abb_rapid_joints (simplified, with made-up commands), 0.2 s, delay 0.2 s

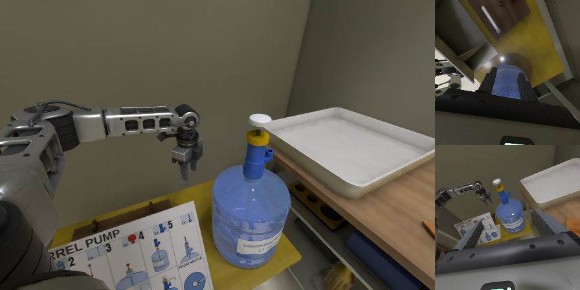R joints -13 68 53 138 -58 63 -7, 321 -217 1154, 52 79 -33, 81 -58 -11, 110. L joints 84 68 -93 94 -95 84 127, 441 395 862, -1 5 -100, 98 18 0, 45. Torso joints 372. Base. Head 34 32. Camera 114 51 1266, 70 48 -53, 57 -82 0
T_ROB_R: MoveAbsJ [-13.3,68.0,53.2,137.9,-58.3,62.6,-7.1], v10, fine, tool0;
T_ROB_R: g_MoveTo 110.0;
T_ROB_L: MoveAbsJ [84.4,68.4,-92.9,94.3,-95.2,83.7,126.6], v10, fine, tool0;
T_ROB_L: g_MoveTo 44.6;
Set_torso [371.5];
Set_base [0.0,0.0,0.0];
Set_head [34.5,32.2];

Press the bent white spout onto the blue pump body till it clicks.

T_ROB_R: MoveAbsJ [-13.0,68.4,53.3,137.7,-58.1,62.6,-6.8], v10, fine, tool0;
T_ROB_L: MoveAbsJ [78.1,74.8,-99.6,95.2,-96.4,70.5,139.2], v300, fine, tool0;
T_ROB_L: g_MoveTo 39.6;
Set_torso [369.2];
Set_head [34.3,32.2];
